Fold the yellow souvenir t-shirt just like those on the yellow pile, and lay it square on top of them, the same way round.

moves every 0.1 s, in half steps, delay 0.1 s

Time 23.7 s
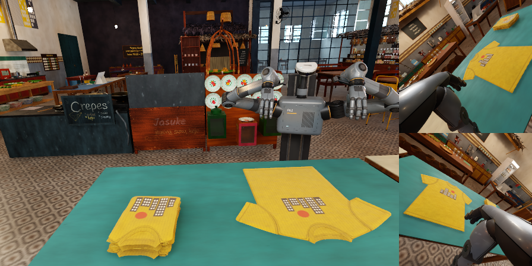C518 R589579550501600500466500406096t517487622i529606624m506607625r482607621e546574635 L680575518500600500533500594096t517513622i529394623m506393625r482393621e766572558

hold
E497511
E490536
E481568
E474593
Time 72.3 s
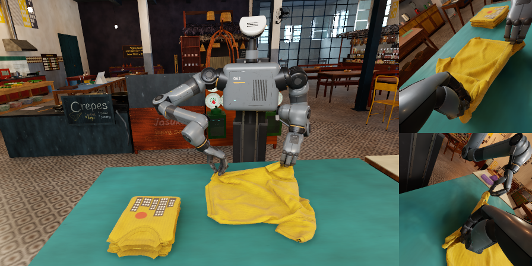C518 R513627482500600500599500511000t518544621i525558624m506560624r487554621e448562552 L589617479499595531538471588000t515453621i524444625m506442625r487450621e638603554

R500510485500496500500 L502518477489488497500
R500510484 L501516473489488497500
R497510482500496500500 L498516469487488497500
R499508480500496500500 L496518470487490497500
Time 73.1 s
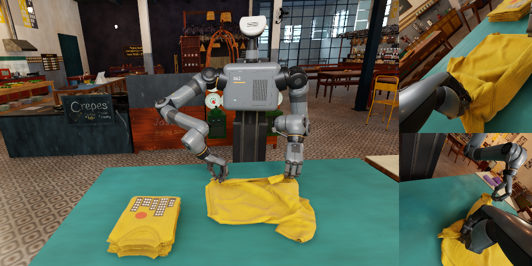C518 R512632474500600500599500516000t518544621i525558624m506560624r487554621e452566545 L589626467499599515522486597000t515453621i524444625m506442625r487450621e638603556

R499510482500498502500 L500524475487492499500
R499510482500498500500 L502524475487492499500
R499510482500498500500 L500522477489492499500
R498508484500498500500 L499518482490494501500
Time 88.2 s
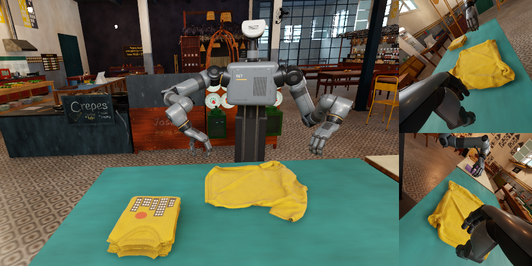C518 R497610493500600500597501477036t517521623i526573625m506573625r485573621e455555581 L632610494500600508584496554036t517480624i526427625m506426625r485427621e663597581

R591502508500518500500e503506497 L479502452496488499500
R591500508500518498500i500501500r500501500 L477502452496488501500i500499500
R590500506498518499500 L477502452496488501500
R589504508500518500500 L476502455496488499500
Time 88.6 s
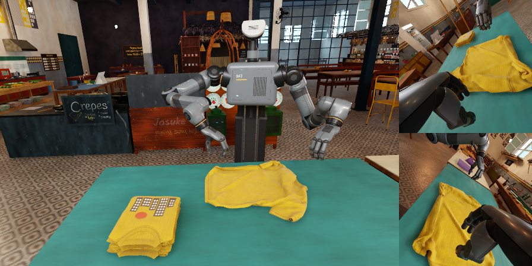C518 R516610495499600500593501464037t516520623i526573625m506574625r485573621e456557580 L628611483500600506578497562037t516480624i526427625m506426625r485426621e661598573

R587504509500518500500 L476502455496488499500
R589502508500518498500t500499500 L476502455496488501500t500501500m500499500r500499500
R589502508500518498500 L474504455496488501500
R586504507498518500500 L474504455496488499500
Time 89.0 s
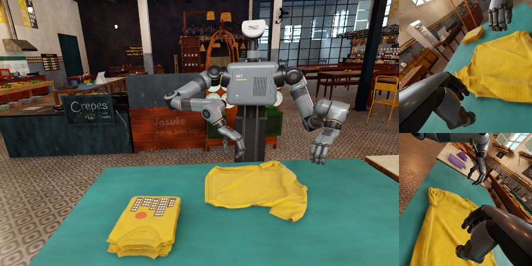C518 R536611496500600501588501452037t516520623i526574625m506574625r485574621e461563576 L622611473500600503572498569037t516480624i526426625m506426625r485426621e658598565

R586504507498518500500 L476504455498488499500
R584504507500518498500i500501500m500501500r500501500 L474504457498488499500i500499500
R585506509500518498500 L474506457496488499500
R583508510500520500500 L473508457496488501500
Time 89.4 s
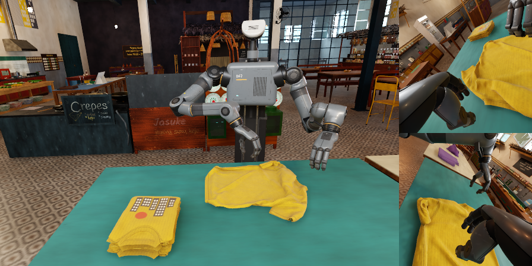C518 R555612498500600500580500441038t516519623i526574625m506574625r485574621e469571570 L617612463500600502566499575038t516481624i526426625m506426625r485425621e654598558

R583512508500520500500 L471514458498486500500
R583520508500522500500 L469520458500484500500
R583528508498522500500 L467528459500486500500
R583534508498522500500 L465532461498486500500
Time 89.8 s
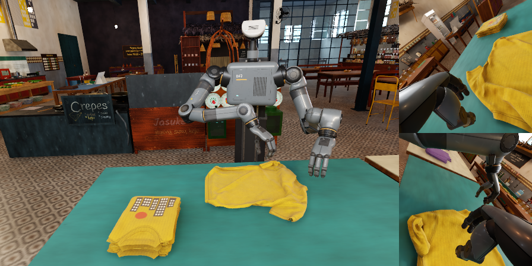C518 R574615500500600501570501429039t516519623i526575625m506575625r485575621e482580565 L611616453500600501557499582039t516481624i526425625m506426625r485425621e648597552

R581538510500522498500 L463538462498484500500
R579542511500522498500 L462542464498484500500
R572540508500520500500 L465540468498486500500
R562534507498516500500 L468534473500490500500
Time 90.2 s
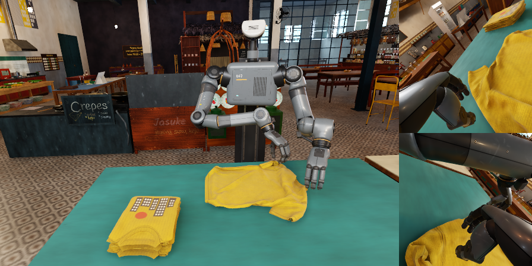C518 R592624501500600501557501418039t516519623i526575625m506575625r485575621e499588563 L603624445500600500547500588039t516481624i526425625m506426625r485425621e641597547

R545526505498512499500 L478526479500492498500
R530518503500508498500 L484518487498494499500
R515510502500504500500 L492508494
L498502499
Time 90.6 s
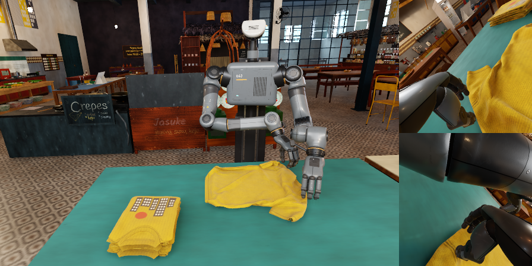C518 R602630502500600500549500413039t516519623i526575625m506575625r485575621e510591563 L598630440500600500541500591039t516481624i526425625m506426625r485425621e636597544

R500500500
hold
R500500500500502500500 L498500500
R497502505500508500500 L496502499
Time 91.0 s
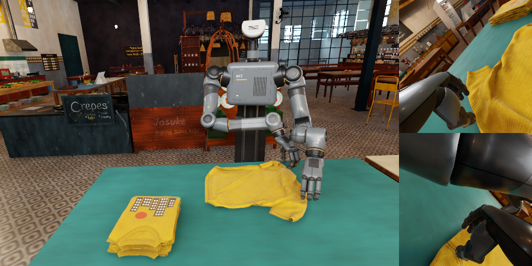C518 R603630502500600500548500412039t516519623i526575625m506575625r485575621e511591563 L597630439500600499541500591039t516481624i526425625m506426625r485425621e636597544

R496504507500516500500 L493506496500500502500
R494508510500520498500 L493508496
R496512507500520498500 L493510498
R497514505500518500500 L494512500
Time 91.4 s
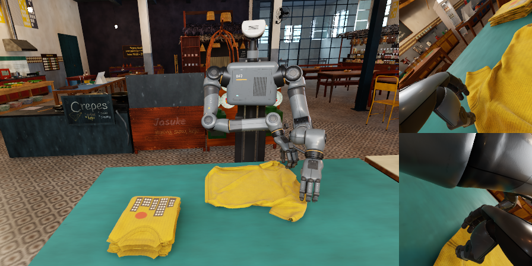C518 R602632504501600500537500407039t516519623i526575625m506575625r485575621e512593566 L596632439500600500541500591039t516481624i526425625m506426625r485425621e635596544

R499514504500518500500 L496514499
R499514502500516500500 L500516498
R499518502500512500500 L500518500
R500520500500508500500 L500520500
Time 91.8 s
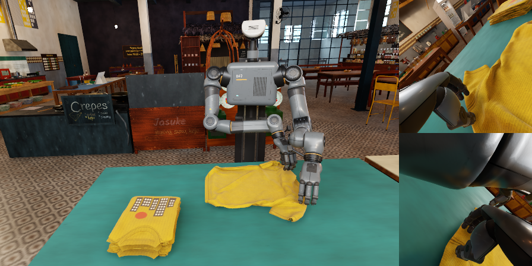C518 R601635505500600500525500403039t516519623i526575625m506575625r485575621e514595569 L595635438500600500541500591039t516481624i526425625m506426625r485425621e634596544

R500522500500506500500e502500500 L500522500
R500514500 L500514500
hold
R500500500
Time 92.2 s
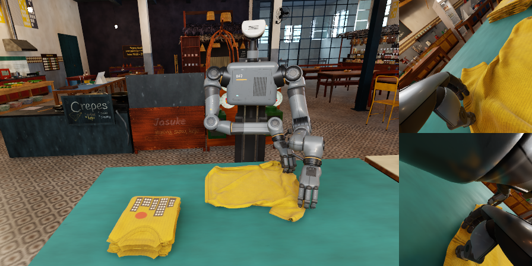C518 R602639505500600500522500402039t516519623i526575625m506575625r485575621e515596569 L595639438500600500541500591039t516481624i526425625m506426625r485425621e634597544

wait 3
R500502500 L500502500
R500504500 L500504500
R500506500 L500506500502500500500
R500506500 L500506500
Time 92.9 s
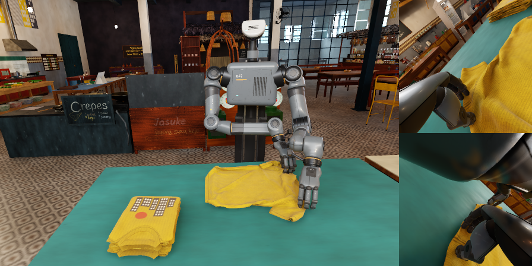C518 R602639505500600500522500402039t516519623i526575625m506575625r485575621e515596569 L595639438500600500541500591039t516481624i526425625m506426625r485425621e634597544

R500504500 L500504500
R500504500 L500506500
R500506500
R500506500 L500506502
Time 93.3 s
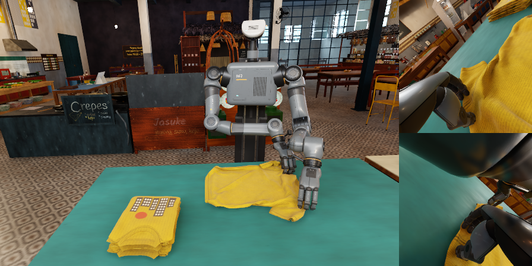C518 R602640505500600500522500402039t516519623i526575625m506575625r485575621e515596570 L595640438500600500541500591039t516481624i526425625m506426625r485425621e634597544

hold
L500506500t501501500
hold
Rt501499501
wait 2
Rt501503500i500496500m500497500r500496500 Lt501496500i500503500m500503500r500504500
Rt501509498i500495499r501494500 Lt501491498i500505499m500503499r501506500
Rt502523494i499488497m500494498 L500508502t502477495i499512498m500507498
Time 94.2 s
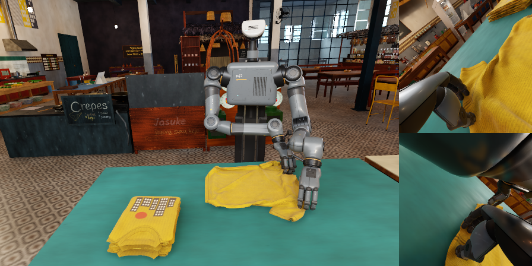C518 R602640505501600500522500402038t516520624i526574625m506574625r485574621e515596570 L595640438500600500541500591038t516481624i526426625m506426625r485426621e634597544

Rt503533489i499482495m500491497r500495500 Lt503467489i499518495m500510497r500504500
R500504500t502523493i499487497m500492498 L500506500t502475492r500504500
R500504500t501506499i500495500m500496500r500496500 Lt501492498i499507499m500505500r500505500
Rt500496503i500499501m500498501r500495500 L500504500t500504503i500501501r501506500
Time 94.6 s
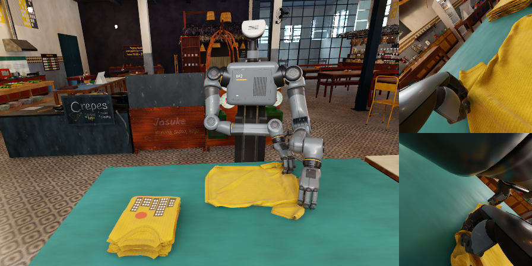C518 R602641505500600500522500402001t518546617i525560622m506566622r486568621e515596570 L595641438500600500541500591000t518454617i525440621m506436622r486432621e634597544

R498504500t500493503i500500501r500495500 Lt499506503i500500501r500505500
Rt499493503r500495500 Lt499507503i500499501m500501501r500505500
R500506500t499494503i500501501m500499501r500496500 Lt499506502
Rt499494502i500502501 L500508502t500506502i500497502m500500501
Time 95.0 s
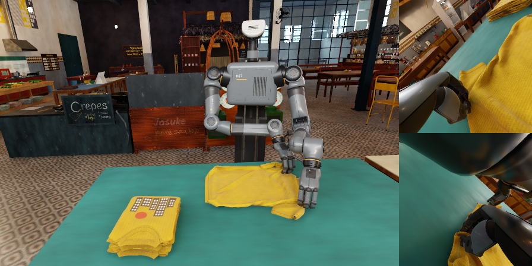C518 R602641505501600500522499402006t518540620i525560623m506564623r486562621e515596570 L595640438500600500541500591004t518460620i525441622m506438623r486439621e633597544

Rm500500501r500498500 Lt500505502r500502500
Rt500496501i500502501 Lm500499501r500501500
Rt500495501i500503501m500501501r500501500 Lt500505501i500496501m500498500r500498500
Rt500493502i500505501m500502501r500505500 Lt500507501i501494501m500496500r499494500
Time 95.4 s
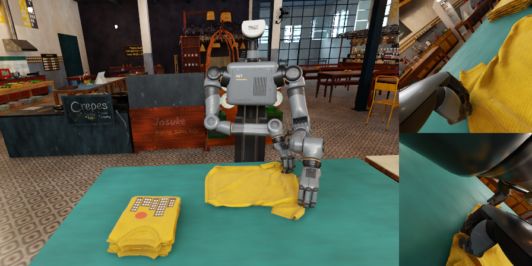C518 R602641505501600499522499402010t517536622i525561624m506564624r486560621e515596570 L595640438500600500541500591008t517464622i525440623m506438624r486442621e633597544

Rt500491502i501506501m500503501r499507500 L502508500t499509501i501493501m500495500r499492500
Lt499508502i501493501m500496501
R498508499t499491501i500504500m500503500 Lt499508502i501494501m500498501
R498506499t499492501i500503500m500503501
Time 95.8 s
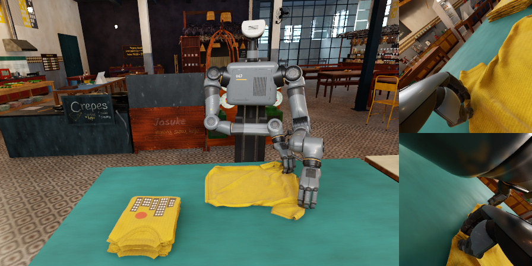C518 R602640505501600500522499402018t517531623i525565624m506566624r486566621e516596570 L595640438500600500541500591019t517470623i525435624m506433624r486434621e633597544

Rt499492501i500503501 Lt500506501i500496501
Rt500500501i500498501m500498501r500496500 Lt500500501i500501501m500503500r500504500
Rt500503500i500496500m500496500 Lt500498500i500504500m500504500
Rt501514497i499492498m500496499r500495500 L502508501t501494499m500502499r500505500
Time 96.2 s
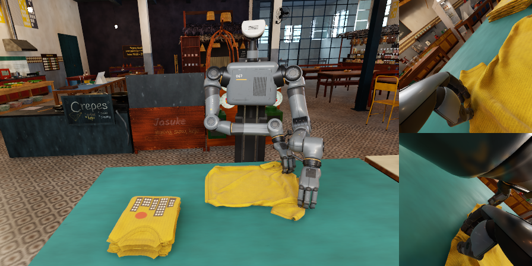C518 R602640505501600500522500402023t517527624i525567625m506566625r486565621e515596570 L595640438500600500541500591021t517471624i525433625m506434625r486435621e633597544

Rt503528490i499485495m500492497r500496500 Lt502480494i499511497m500506498r500504500
Rt504532486i499483493m500491496r500496500 Lt504469488i499516494m500508497
Rt503524488i499486494m500492497 Lt504471487i499517494m500509497r500502500
Rm500493498r500498500 Lt503479489m500507497r500503500
